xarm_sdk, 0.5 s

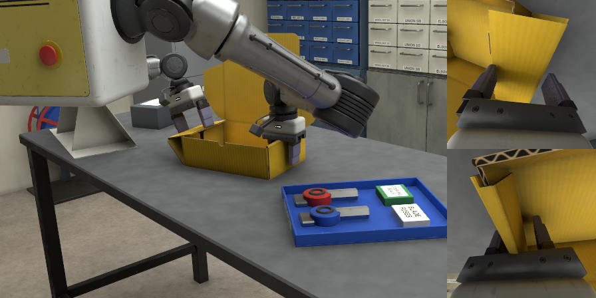R 462 -301 32, 0 1 -100, 23 97 1, 42. L 540 -27 85, -9 -33 -94, 25 91 -34, 84. Base. Camera -908 -695 484, 89 36 -28, 36 -93 -7
right.set_servo_cartesian([462.1, -300.6, 32.3, 179.4, 0.0, 166.5])
right.set_gripper_position(382)
left.set_servo_cartesian([540.4, -27.4, 84.7, -159.8, 0.1, 164.7])
left.set_gripper_position(762)
base.move(0.0, 0.0, 0.0)

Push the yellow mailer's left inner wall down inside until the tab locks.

right.set_servo_cartesian([460.9, -300.7, 24.6, 179.6, 0.1, 166.5])
left.set_servo_cartesian([536.1, -40.6, 86.3, -158.8, 0.1, 165.0])
left.set_gripper_position(448)
